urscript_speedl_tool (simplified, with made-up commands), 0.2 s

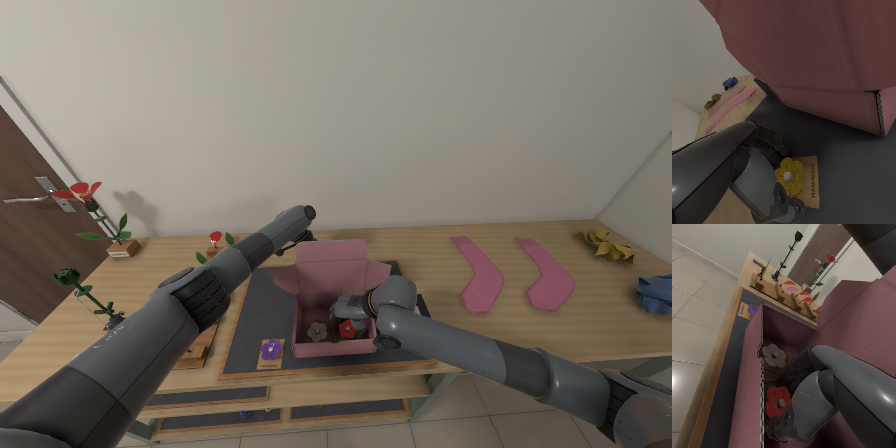R 28 602 311, 0 100 1, -89 -1 45, 42, tips 17 14 124, 26 72 125, 6 73 125, -14 66 121. L -49 608 499, -1 100 2, -96 -1 28, 62, tips 17 -7 123, 27 -86 124, 6 -87 126, -16 -86 121. Base. Camera 638, 0 61 79, 100 0 0

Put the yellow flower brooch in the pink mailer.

right: speedl(in_tool([0.000, 0.000, 0.000, 0.00, 0.00, 0.00]), a=5)
right: rq_move(145)
right: set_thumb([0.002, -0.012, 0.000])
right: set_index([0.000, 0.000, 0.000])
right: set_middle([0.000, 0.010, 0.002])
right: set_ring([0.000, 0.000, 0.000])
left: speedl(in_tool([-0.001, -0.001, -0.006, 0.00, 0.00, 0.00]), a=5)
left: rq_move(121)
left: set_thumb([0.000, -0.015, 0.000])
left: set_index([-0.002, 0.015, 0.000])
left: set_middle([0.000, 0.023, -0.005])
left: set_ring([0.000, 0.013, 0.000])
set_base([0.000, 0.000, 0.00])
